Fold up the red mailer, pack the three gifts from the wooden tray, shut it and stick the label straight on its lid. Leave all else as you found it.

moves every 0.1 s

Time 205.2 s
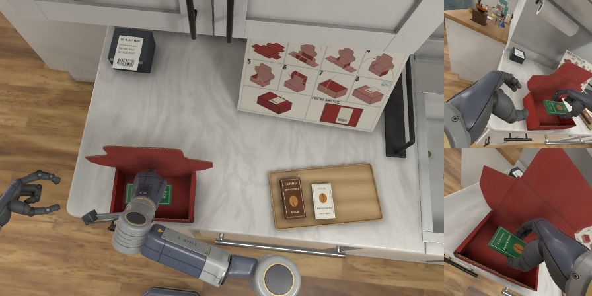C573 R451742297500600501505499600049t516513625i524577625m507577625r490543556l478542551e525699245 L396728294588546512515496401052t515487624i524420625m507419625r490460566l478461559e331745199

R503499498
hold
hold
R501499500
R502499500
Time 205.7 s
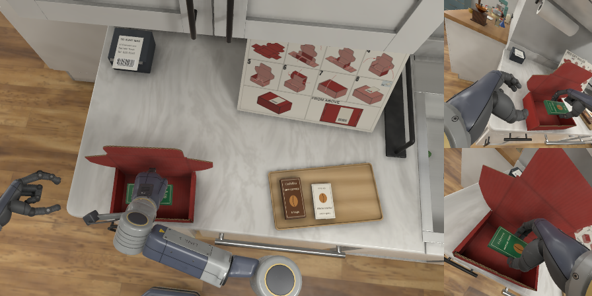C573 R451743297500600502505498600049t516513624i524577625m507577625r490543556l478542551e525700245 L396728294588546512515496401052t515487624i524420625m507419625r490460566l478461559e331745199

R502499500
L501499498
R501499499
hold
R501506499
R500519498
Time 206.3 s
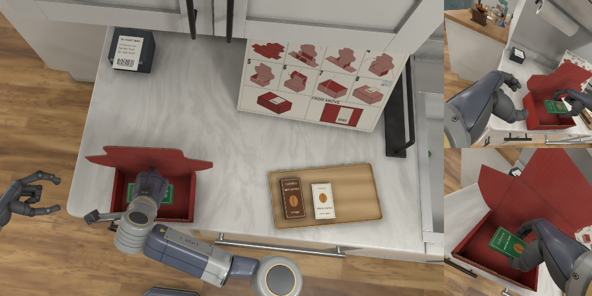C573 R452744298500600502505498600049t516513624i524577625m507577625r490543556l478542551e525700245 L396728294588546512515496401052t515487624i524420625m507419625r490460566l478461559e331745199

R500528498
R501531499e499515499
R501529499e499512499
R501526498
R501521498
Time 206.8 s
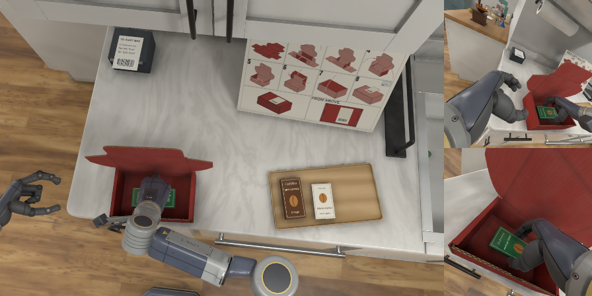C573 R451760298500600502505498600049t516513624i524577625m507577625r490543556l478542551e525708244 L396728294588546512515496401052t515487624i524420625m507419625r490460566l478461559e331745199

R501516499
R501509499
R501503499
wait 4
R501499498
hold
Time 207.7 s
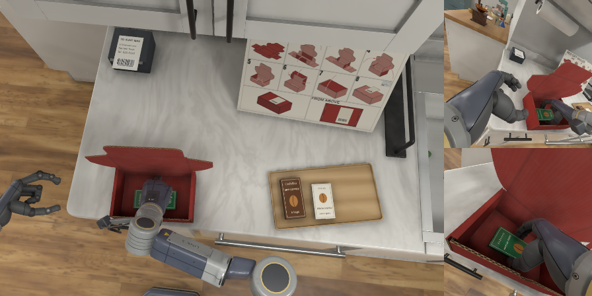C573 R451764297500600502505498600049t516513624i524577625m507577625r490543556l478542551e525711243 L396728294588546512515496401052t515487624i524420625m507419625r490460566l478461559e331745199

hold
hold
Rt500506500i500497500m500497500
Rt499500500i500499500m500499500
Rt500498500i500502500m500501500
Rt500498500i500503500m500503500
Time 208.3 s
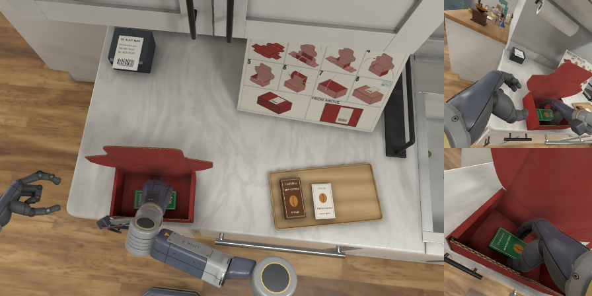C573 R451764297500600502505498600053t516511624i524578625m507578626r490543556l478542551e525711243 L396728294588546512515496401052t515487624i524420625m507419625r490460566l478461559e331745199

Rt500497500i500504500m500504500
Rt500493500i500509500m500509500r500499502l500499501
Ri500509500m500509500r500498506l501497503
Rt500496500r500499505l500499504
Rt500499500r500499503l500499503
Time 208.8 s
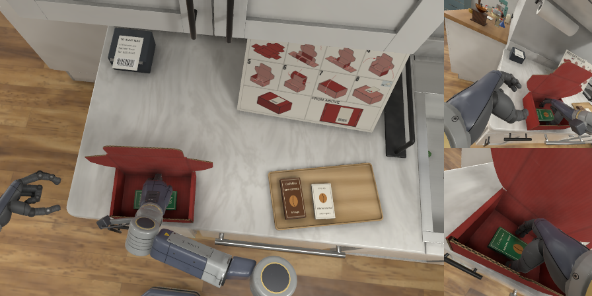C573 R451764297500600502505498600070t516504624i524588626m507589626r490541561l478540554e525711243 L396728294588546512515496401052t515487624i524420625m507419625r490460566l478461559e331745199

Rr500500502l501499506
R501491499r500500502
R501475499r500500502e501486502
R501463499r500500502e500480503
R501460498r500500502e498480503
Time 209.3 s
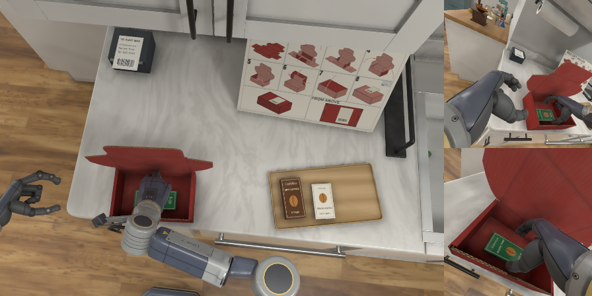C573 R452753297500600502505498600070t515504624i524589625m507589626r490541564l479539559e526706244 L396728294588546512515496401052t515487624i524420625m507419625r490460566l478461559e331745199

R507463496503502500500r500500502e505483499
R518466492509505500500r500500502e513484494
R527473490511509500500t499501500e520487490
R532482491508514501500
R535489494506517502500
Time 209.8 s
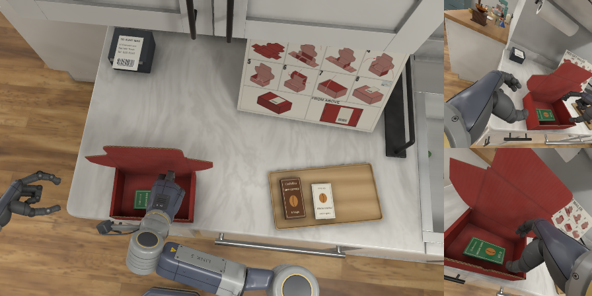C573 R464738294501599516522484596069t515505624i524589625m507589626r490541566l479539559e533699240 L396728294588546512515496401052t515487624i524420625m507419625r490460566l478461559e331745199

R539493495505518503500
R544495495504519503500e520502485
R548496496504519503500e523500482
R551498497503518503500e524502479
R553499497502518504500e524505476
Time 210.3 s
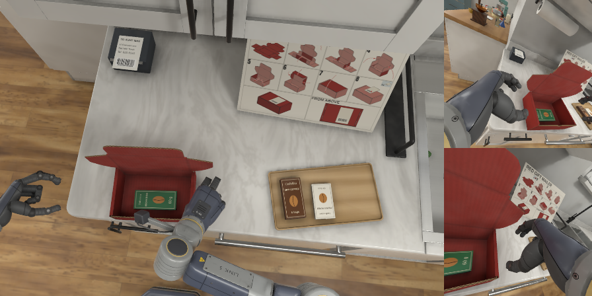C573 R489736293501597523554480581069t515505624i524589625m507589626r490541566l479539559e545700231 L396728294588546512515496401052t515487624i524420625m507419625r490460566l478461559e331746199

R554499499501518504500e522505476
R555502500500518504500e520505476
R555503502499519504500e517506478
R554502503498519504500e512504482
R552504503497518504500e510504485
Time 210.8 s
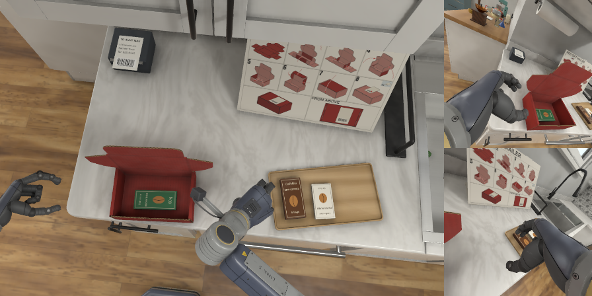C573 R519738294501598521581487557069t515505624i524589625m507589626r490541566l479539559e556703218 L396728294588547512515496401052t515487624i524420625m507419625r490460566l478461559e331745199

R549505504496518504500e506504490
R545505505496518503500e502502496
R540507505495518502500e499499502
R536509505494518502500e496500507
R530507505494518502500e493500511
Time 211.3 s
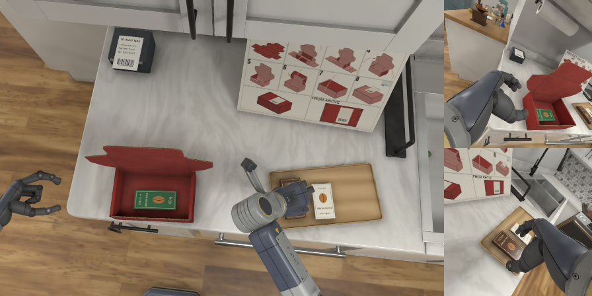C573 R542742296501599511596496527069t515505624i524589625m507589626r490541566l479539559e557704216 L396728294588547512515496401052t515487624i524420625m507419625r490460566l478461559e331745199

R524510505493517502500e490499515
R519514504492515501500
R513512502493510500500
R505506500496504500500
hold
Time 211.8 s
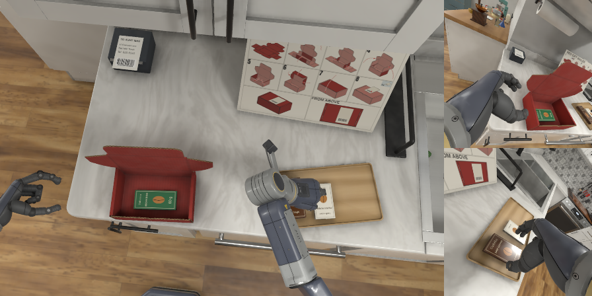C573 R549747298500600499600500509069t515505624i524589625m507589626r490541566l479539559e552704223 L396728294588547512515496401052t515487624i524420625m507419625r490460566l478461559e331745199

hold
hold
hold
hold
R499499500
hold
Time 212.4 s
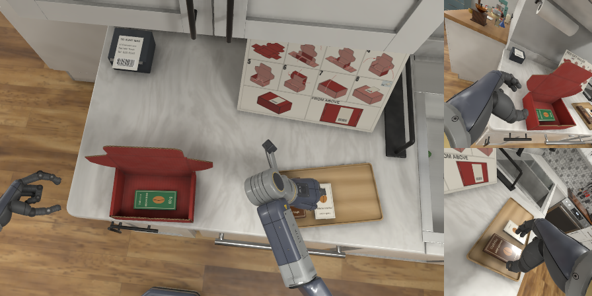C573 R549747298500600500600500509069t515505624i524589625m507589626r490541566l479539559e552704223 L396728294588547512515496401052t515487624i524420625m507419625r490460566l478461559e331745199

hold
hold
R501515498500501500500t500502500i500499500m500499500
R503529498t501507500i499497500m500496499r500500499l500501499
R503531498t500502500i500499500m500499500r499500500l500501500
R502525498t500506500i500497500m500496500r500500499l500500499e499510499
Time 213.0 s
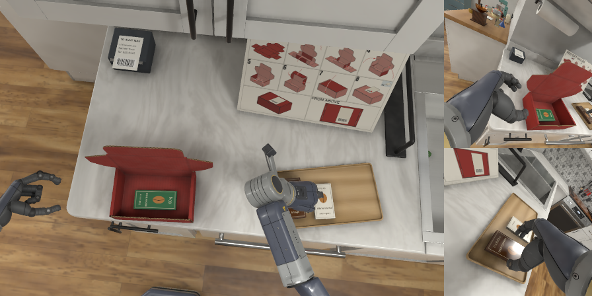C573 R550757298500600499600500508063t515509624i524587625m507586625r490541565l479539559e552709222 L396728294588547512515496401052t515487624i524420625m507419625r490460566l478461559e331745199

R501521498t500498500i500501500m500501500r500500501l500500501
R500517499
R499510499i500501500l500500501
Rt500498500
hold
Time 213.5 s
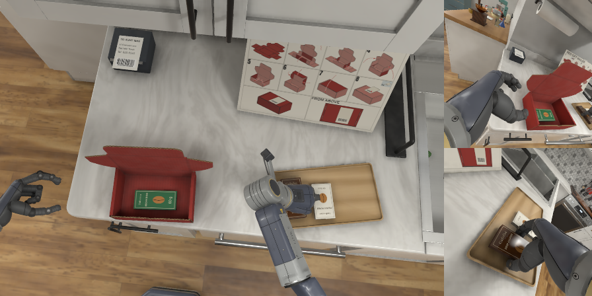C573 R550764297500600500600500508066t515507625i524587625m507587625r490541566l479539560e551712222 L396728294588547512515496401052t515487624i524420625m507419625r490460566l478461559e331745199

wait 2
Rt500504500i500496500m500496500
Ri500495500m500495500
Rt500504500m500495500
Rt500504500i500495500m500495500
Rt500504500i500495500m500495500
Rt500499500i500495500m499500500
